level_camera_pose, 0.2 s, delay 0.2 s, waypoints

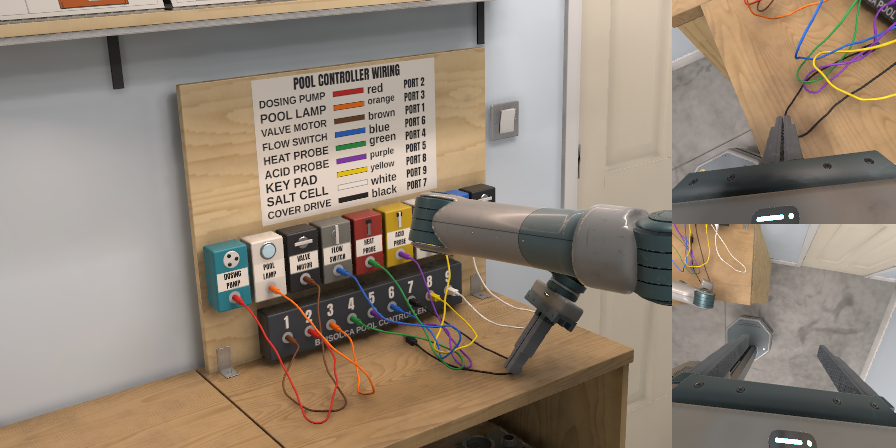R 766 224 1731, 0 100 0, 85 0 53, 128. L 300 764 1546, -56 82 -12, -21 0 98, 2. Base. Camera 783, -2 29 96, 100 5 0
R691556683500600500585500553128 L575691637444582488479500598002 B500500500

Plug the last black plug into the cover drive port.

R692556683 L588691649445582485474500597000
